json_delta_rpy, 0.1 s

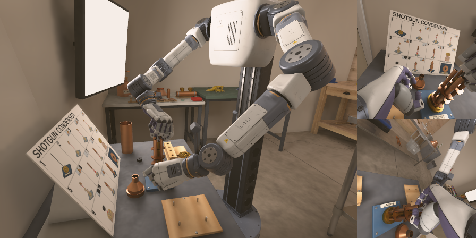R 521 114 164, 19 18 -97, -46 88 7, 1, tips 18 34 106, 19 55 108, 7 45 63, -10 43 56, -22 41 51. L 569 197 96, -12 -76 -64, -99 15 0, 11, tips 18 -28 107, 18 -66 108, 6 -43 74, -10 -40 66, -21 -39 59. Base. Camera 815 694 464, -51 -80 -31, -85 53 3

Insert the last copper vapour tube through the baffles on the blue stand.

{"right": {"grip": 0.07, "thumb": {"thumb_x": -0.2, "thumb_y": -1.9, "thumb_z": 0.2}, "index": {"index_x": -0.6, "index_y": 1.6, "index_z": -0.2}}}
